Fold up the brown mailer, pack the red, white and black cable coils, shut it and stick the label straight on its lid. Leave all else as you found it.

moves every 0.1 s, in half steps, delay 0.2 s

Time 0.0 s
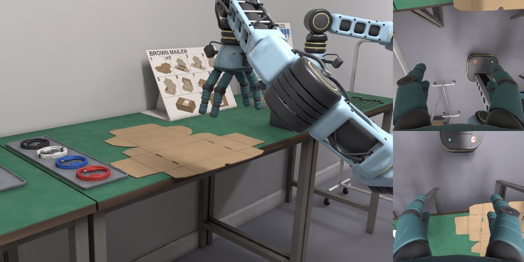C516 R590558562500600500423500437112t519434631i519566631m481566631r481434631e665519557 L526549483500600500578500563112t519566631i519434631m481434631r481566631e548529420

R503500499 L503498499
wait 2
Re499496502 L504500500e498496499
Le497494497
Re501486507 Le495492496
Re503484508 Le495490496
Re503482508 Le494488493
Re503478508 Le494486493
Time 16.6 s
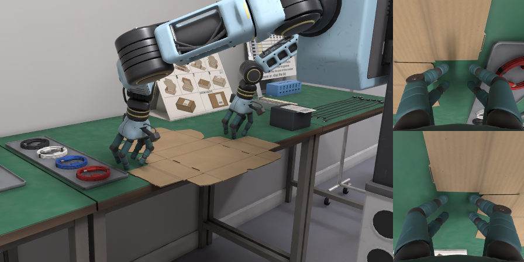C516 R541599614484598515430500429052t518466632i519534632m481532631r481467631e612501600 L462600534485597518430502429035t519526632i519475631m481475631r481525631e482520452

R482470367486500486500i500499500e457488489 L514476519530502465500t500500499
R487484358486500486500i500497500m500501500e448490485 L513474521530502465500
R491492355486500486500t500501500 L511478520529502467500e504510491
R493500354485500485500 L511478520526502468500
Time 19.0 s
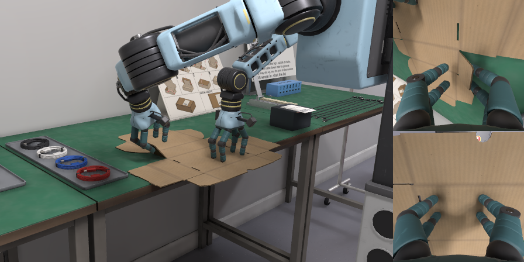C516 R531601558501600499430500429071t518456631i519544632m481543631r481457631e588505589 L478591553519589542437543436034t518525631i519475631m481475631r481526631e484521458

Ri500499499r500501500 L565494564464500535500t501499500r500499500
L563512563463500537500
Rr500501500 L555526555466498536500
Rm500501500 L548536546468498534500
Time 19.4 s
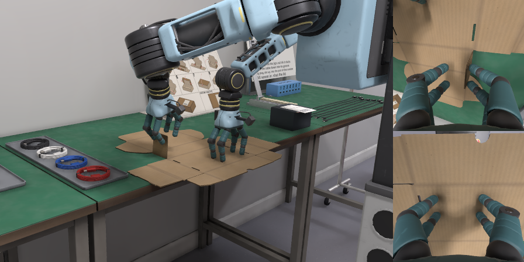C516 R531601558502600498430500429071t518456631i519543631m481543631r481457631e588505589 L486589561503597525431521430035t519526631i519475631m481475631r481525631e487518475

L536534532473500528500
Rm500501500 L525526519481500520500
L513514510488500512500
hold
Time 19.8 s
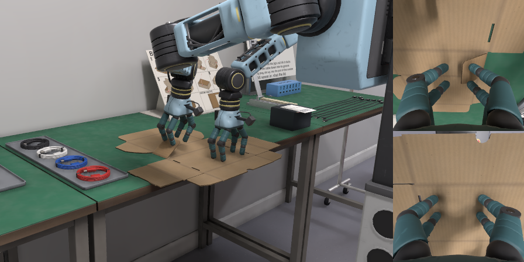C516 R531601558502600498430500429070t518456631i519543631m481543631r481457631e588505589 L493594569485599507430495429035t519525631i519475631m481475631r481525631e498518491

L490480487507500494500t499499500
L473450467520500482500
L452424448528500475500t499499500
L443414435528500475500t500495500i500504500m500503500r500496500e416470379
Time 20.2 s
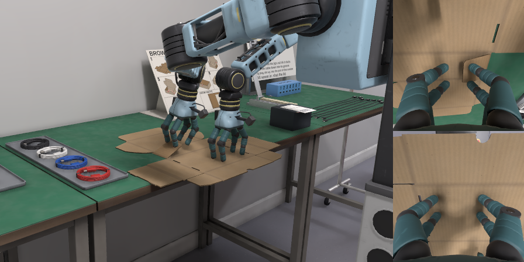C516 R532601558502600498430500429070t518456631i519543631m481544631r481457631e588505589 L493594568484599507430494429034t519525631i519475631m481475631r481525631e496518489

R503492499 L461432412521500487500t500494500i500506500m500510500r500495500
R502480501m500500501r500500501 L494462389516500502500m500505500r500495500
R484476517 L530488372511498515500t500495500i500506500m500505500r500495500
R463480537 L556502365510498522500t500495500i500506500m500504500r500495500
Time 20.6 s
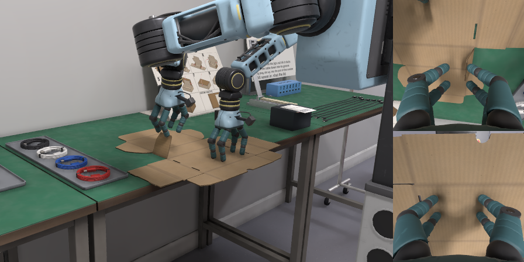C516 R532600558502600498430500429070t518456631i519543631m481544631r481457631e589505589 L486582558494598521430511429026t518520631i519478631m481480631r481521631e483514468

R447490554m500499500 L577510372512498524500t500498499i500503499m500502499r500498499
R440498562e472514478 L591516380513498527500t500491497i500514495m500514495r500486495
R451516549r500500499 L605520392514498528500t500498499i500504499m500503499r500497499
R471534529 L615524405516498530500t500492497i500512495m500511496r500489496e513538469
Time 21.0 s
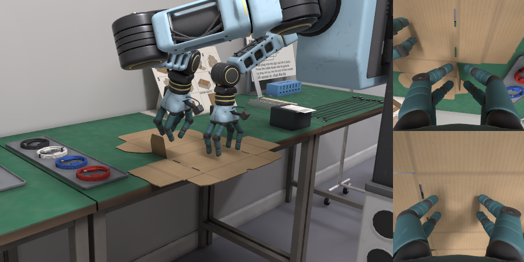C516 R526597564502600497430500429070t518456631i519543631m481543632r481457632e587505587 L493582538482595527430507429016t518516631i519484631m481484631r481517631e480514450

R488534512 L622530414517498531500t500503501i500495502m500495502r500504502e520552493
R498522504 L627536423518498529500t500504502
Rm500501500 L626544431518498525500r500506503
Rm500501500r500500501 L623554439518500520500
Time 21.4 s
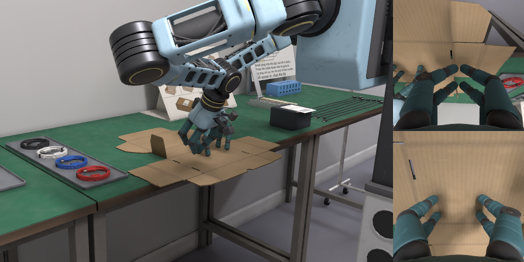C516 R520601568502600497430499429070t518456631i519543631m481542631r481457630e584508585 L511587522466587535430501429005t518511629i519491629m481490629r481510629e483522446

L615568448515500517500
R503516503499500497500 L607582456514500514500e570592535
Rm500502501 L576594484e563574537
L537602515e549552533
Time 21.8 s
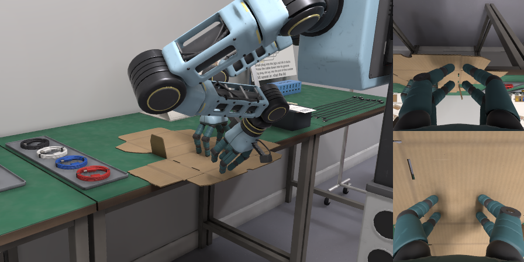C516 R520601568501600498430500429070t518456631i519543631m481542630r481457630e584508585 L530596512456579542430499429014t518515631i519485631m481485630r481515631e492537451

L502576536e526524526
Rr500500502 L483534536
L480482528
R501516503 L480444522
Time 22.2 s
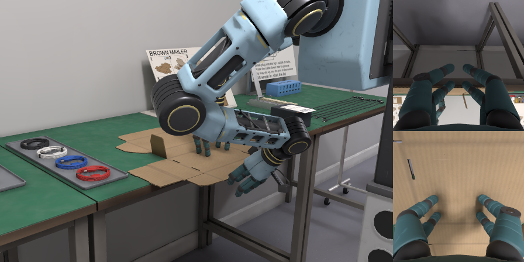C516 R521601568501600498430500429070t518456631i519543631m481543631r481457630e584508585 L536610514453576545430499428014t518515631i519485631m481485631r481515631e498543456

Rm500502501 L477424525500500500500m500500501
L468420534
L457428545
Rm500501501 L450440553m500496502e469460511
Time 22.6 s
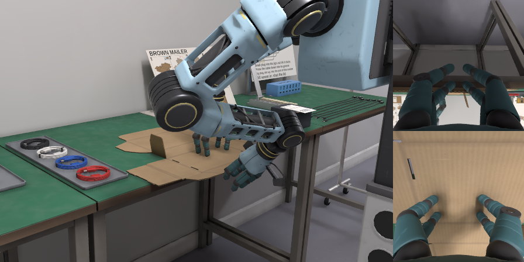C516 R520600568501600499430500429070t518456631i519543631m481543631r481457631e584508585 L533602517454577545430500429014t518515631i519485631m481487630r481516631e494539456

L444456557494500493500m500495502r500499500
L441470560485500485500
L441486558477500477500m500495502
Rm500500501 L447498554474500474500m500495502
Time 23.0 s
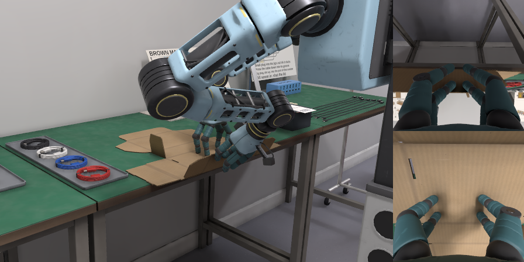C516 R520601569501600499429500429070t518456631i519543631m481544631r481457631e584508585 L525593525456579543430500429014t518515631i519485631m481487631r481515631e490533457

L458504543476500475500m500495501
L468506534481500477500m500495501
L479504524487500484500m500495501
hold
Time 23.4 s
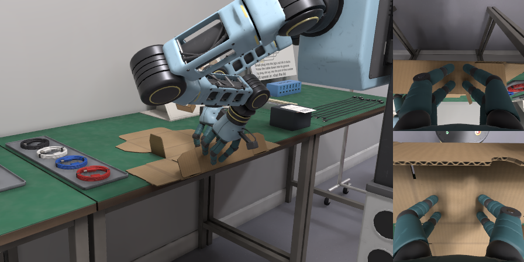C516 R520600569501600499429500429070t518456631i519543631m481544631r481457631e584508585 L518594532467589531430499429014t518515631i519485631m481485631r481515631e487528459

hold
Rr500499500 Lm500496501
Rm500499500
hold
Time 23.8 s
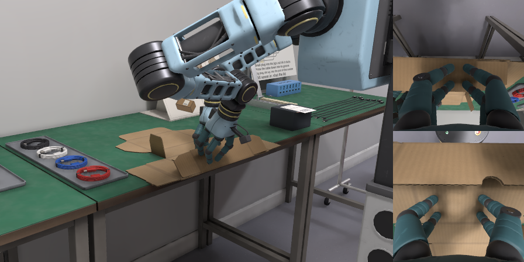C516 R520600569501600499429500429070t518456631i519543631m481544632r481457631e584508585 L517594533471591529430500429014t518515631i519485631m481485631r481515631e487527459

L497500503502500501500
L493500501503504503500
L490500502
L489502506498504499500
L487502510493502495500m500498501
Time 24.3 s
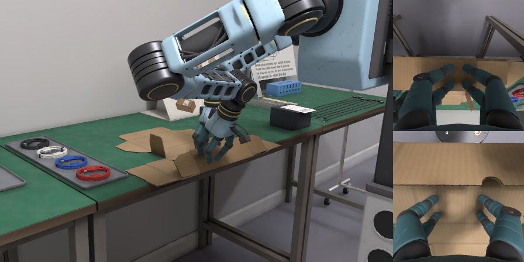C516 R520601569501600499429500429070t518456631i519543631m481543631r481457631e584508585 L517594533470591530429500430014t518515631i519485631m481484631r481515631e486527458

Lm500499501
hold
Lm500500501
Rr500500501
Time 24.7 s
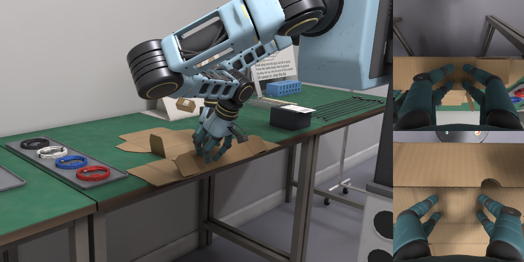C516 R520601569501600499429500429070t518456631i519543631m481544631r481457631e584508585 L516594533473592528428500431014t518515631i519485631m481483631r481515631e486527459

Lm500500501r500501500
L495504502m500501501
L509494489
Rm500498501 L526482468499500497500
L530488432507498494500m500501500e489492443
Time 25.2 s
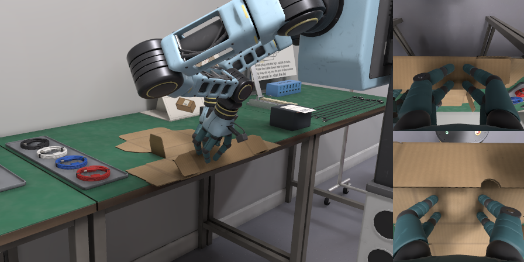C516 R520601569501600499429500429070t518456631i519543631m481544631r481457631e584508585 L516593533473592528428500431014t518515631i519485631m481483632r481515631e486526458

Rr500499502 L524504400518498488500m500501500
L511520379529498482500m500501499
L500528374532500474500
L486526392531502467500r500499500
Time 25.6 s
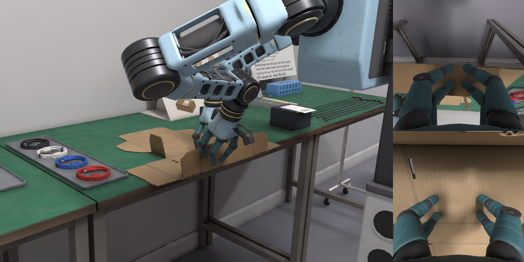C516 R520601569501600499429500429070t518456631i519543631m481544631r481457631e584508585 L520593520477591535429509431014t518515631i519485631m481484632r481516631e484525444

L474524418526506463500
L464518446517508459500
L460516466508512456500
Rr500501500 L460510486501514455500
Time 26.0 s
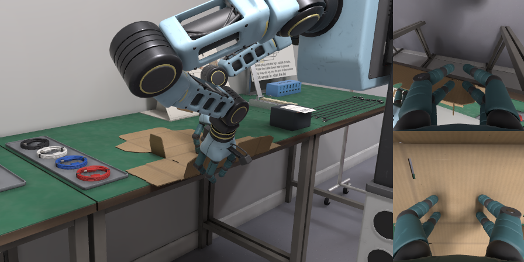C516 R520600568501600499429500429070t518456631i519543631m481543631r481456632e584508584 L517598505495587549431532435014t518515631i519485631m481485631r481515631e487515419

L458504502497514455500
L451490525497510466500
L440478545
L440470562e477484540
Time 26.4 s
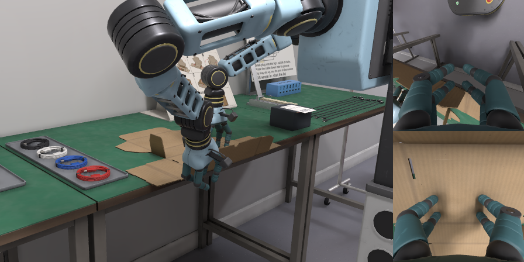C516 R520601568501600499429500429070t518456631i519543631m481543631r481457631e584508585 L511599503519586547436547439014t518515631i519485631m481485631r481515631e486508417

L448468574
L462468590
L480470604
L489476604
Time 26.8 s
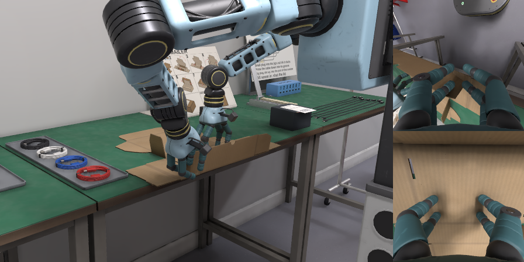C516 R520601568501600499429500429070t518456631i519543631m481543631r481456631e584508585 L502594515523585547437550440014t518515631i519485631m481486631r481515631e483506424

L495486591m500498500
L506494574
L524500558
L539504542i500496501
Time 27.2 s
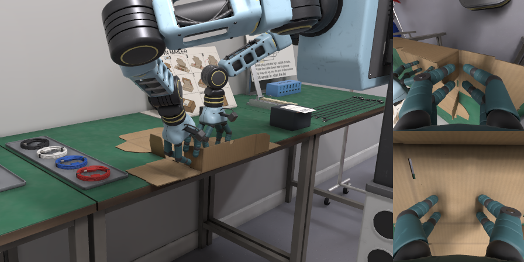C516 R520601568501600499429500429070t518456631i519543631m481543631r481456631e584508585 L501592528523585547437550440011t518515631i519488630m481485631r481515631e480508436

L549506529
L544506518i500496501
L535506510e498502514
Rr500502500 L520506504i500497502
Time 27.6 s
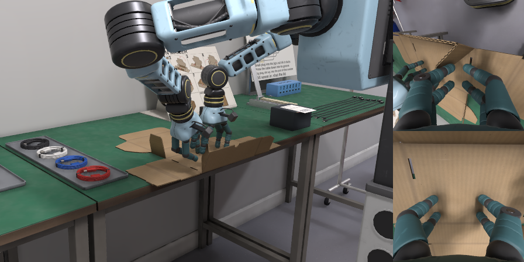C516 R520601568501600498429500429070t518456631i519543631m481543631r481457631e584508585 L508592534523585547437549440014t518515631i519486630m481485631r481515631e479510442

hold
Rm500498500 L472496488
Rr500502501 L432490472t500503500i500495500m500497500r500504500
L425486441500502494500t500510500i500487500m500490501r500510500
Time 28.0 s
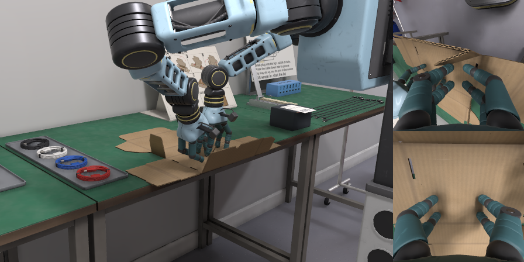C516 R520601569501600498430499429070t518456631i519543631m481544631r481457630e584508585 L509593534523585547437550440016t518515631i519484632m481485631r481515631e479510443

Rr500501502 L445486408501504487500i500487499m500491500r500510500
L467488387501506483500i500494499
Rm500498501 L472492376501508483500i500500499
L459498381502506486500
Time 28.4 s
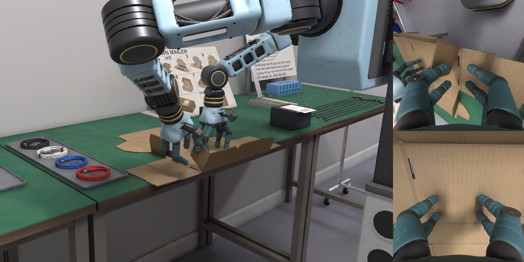C516 R520601568501600499430500429070t518456631i519543631m481543630r481456631e584508585 L499590519529584547439554441036t518525631i519473631m481476631r481524631e481506429

L439506390
Rr500502501 L433530411
Rm500498501 L440556432499502497500
L473570471
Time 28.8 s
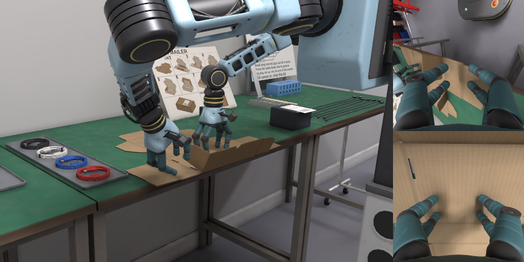C516 R520601569501600499430500429070t518456631i519543631m481543631r481457631e584508585 L490592502534581547441557443035t518525631i519474631m481475631r481525631e486504415

L511564511e486526538
L528514531e487504527
L527450535
Rr500503501 L530402536497500503500
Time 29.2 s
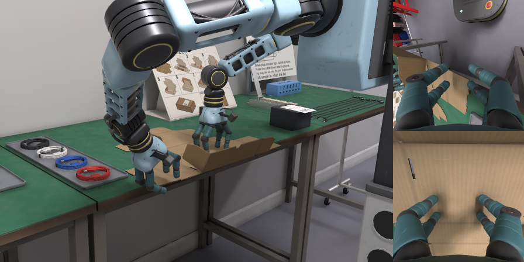C516 R520601568501600499430500429070t518456631i519543631m481543631r481456631e584508585 L489600501535582546441557443035t518525631i519475631m481475631r481531632e485507418

L537380541492502508500r500487499
Rm500499501 L549380549486502514500r500488498
L560388559481500520500r500490498
Rr500503501 L572404571477500525500
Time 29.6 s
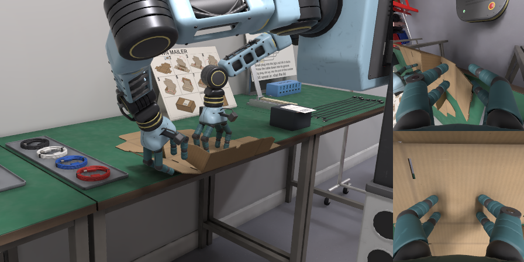C516 R520601569501600499430500429070t518456631i519543631m481543631r481457631e584508585 L494584506532584543439553441035t518525631i519475631m481475631r481527631e485502416

Rm500498501 L583420582472500530500r500494499
L591440590472500532500
L593460593472498532500e465482678
L593482593474498530500r500498500e482482694
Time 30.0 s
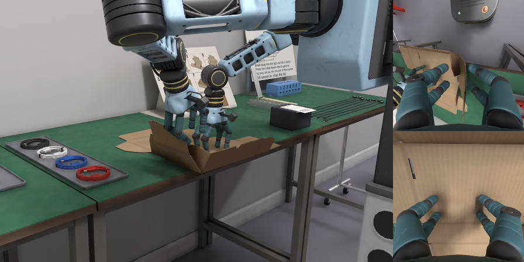C516 R520601569501600499430500429070t518456631i519543631m481543631r481457631e584508585 L508570520517595528431532435035t518525631i519475631m481475631r481522630e480499430

L591498590476498527500r500499500
L576508573480500522500r500499500
L556510553487500516500r500501500
Rm500497501 L534508532
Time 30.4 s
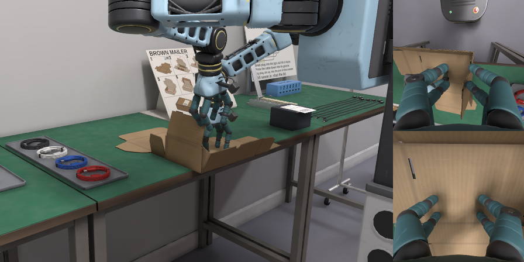C516 R520601569501600499430500429070t518456631i519543631m481543631r481457631e584508585 L520569531504599516429514431035t518525631i519475631m481475631r481522631e478497460

hold
L508504506r500499500
hold
hold
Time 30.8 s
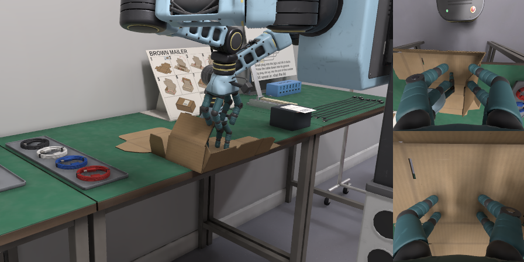C516 R520601569501600499430500429070t518456631i519543631m481543631r481457631e584508585 L524570535500599513429509431035t518525631i519475631m481475631r481526631e480498469

Lr500497499
hold
hold
L470488472504500495500
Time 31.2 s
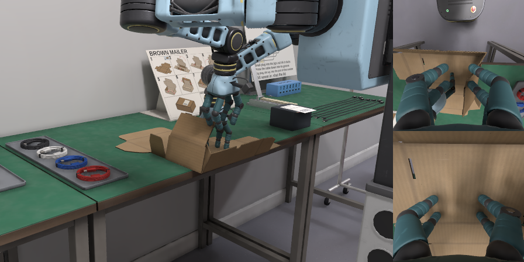C516 R520601569501600499430500429070t518456631i519543631m481543631r481457631e584508585 L524571535500599513428509431035t518525631i519475631m481475631r481525631e480498469

L441478445509500489500
L415478419512500486500
R506512502t500507500i500493500m500493500r500507500 L404484408512500486500
R512484514496502509500t500513500i500487500m500488500r500512500 L404486408
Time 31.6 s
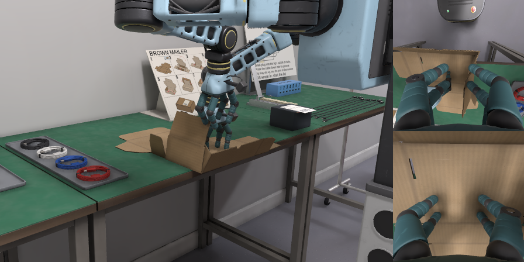C516 R520601569501600499430500429070t518456631i519543631m481544631r481457631e584508585 L517568529504598517429515431035t518525631i519475631m481475631r481524631e477497455

R521454528494506519500t500513500 L416488422t500506500i500494500m500494500r500506500
R526438548490508530500t500512500i500488500m500488500r500512500 L462502478490502502500t500518500i500482500m500482500r500519501e501490477
R530438564485506535500t500505501i500495501m500489500 L512522538478502506500e490494591
R530454580482504538500t500505500i500495500m500495500r500505500 L549544585471502507500r500514500
